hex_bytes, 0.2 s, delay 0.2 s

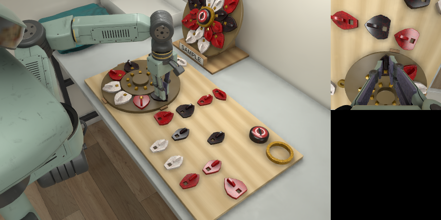R -19 726 820, 0 100 0, -72 0 -70, 15. Base. Camera 787, -1 71 71, 100 2 0

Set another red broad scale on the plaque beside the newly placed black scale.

87F85877D801801645D6E800800800
